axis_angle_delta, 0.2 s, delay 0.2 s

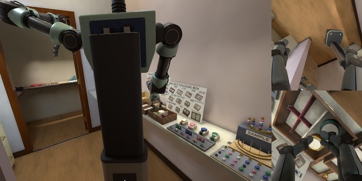R 500 -233 94, -6 -26 -96, 22 94 -26, 15, tips 0 -17 145, 12 16 146, -12 15 147. L 385 489 612, 0 0 -100, 0 -100 0, 126, tips 0 75 145, 12 -74 147, -12 -74 147. Base. Camera -601 -89 569, 96 5 -26, 4 -100 -5

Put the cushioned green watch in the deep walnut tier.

right position: 0.0 0.0 1.4; rotation: -0.45 0.87 -0.20 0.2; gripper: 1.5; thumb: 0.0 0.0 0.0; index: 0.0 -0.1 0.0; middle: 0.0 0.0 0.0
left position: 0.0 0.0 0.0; rotation: 0.52 -0.85 0.02 0.1
base: 0.0 0.0 0.0
